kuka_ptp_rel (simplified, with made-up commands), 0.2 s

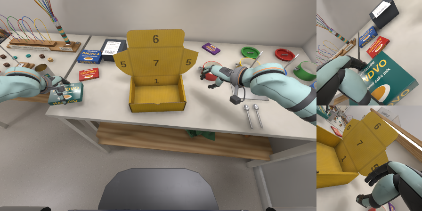R joints 31 66 -30 122 66 -49 33, 488 -191 140, 27 20 -94, 75 57 34, 31, tips 13 18 105, 17 61 105, 4 61 105. L joints 46 88 -60 111 61 -56 84, 486 403 70, 0 -1 -100, -97 -23 0, 81, tips 13 13 102, 18 -92 103, 3 -89 106. Torso joints 259. Base. Head 0 52. Camera 122 1 551, 53 0 -85, 0 -100 0

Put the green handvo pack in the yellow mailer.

R: GRIP(31.0)
L: PTP_REL {A1 2.16, A2 1.40, A3 0.98, A4 2.06, A5 3.82, A6 -3.03, A7 0.07}
L: GRIP(76.7)
